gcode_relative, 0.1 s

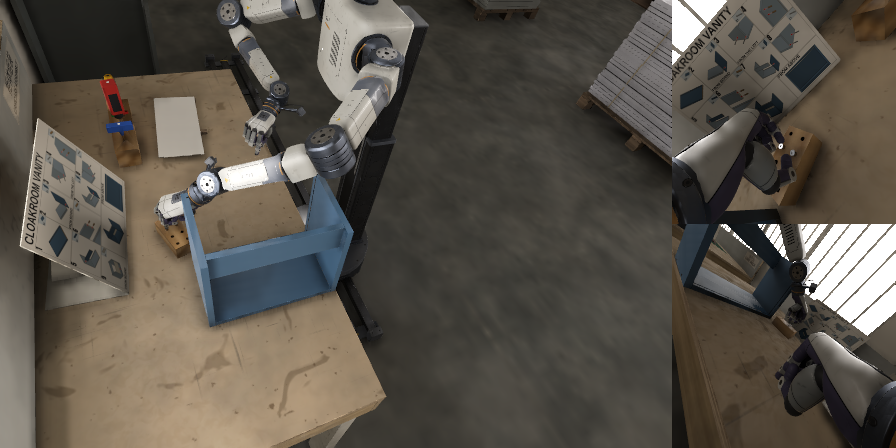R 369 39 915, 32 34 -88, 62 63 47, 0, tips 21 44 80, 17 46 124, 6 43 74, -10 40 66, -22 39 60. L 672 287 919, 10 -3 -99, -96 27 -10, 9, tips 18 -30 106, 18 -64 108, 6 -43 75, -10 -41 66, -22 -39 60. Base. Camera 667 1101 1888, -35 -54 -76, -92 37 16

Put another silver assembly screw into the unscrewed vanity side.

T1 G91 G1 X0.3 Y0.4 Z-0.1
T2 G91 G1 X0.2 Y0.8 Z-0.5 A0.0 B0.0 C0.0 S9.7
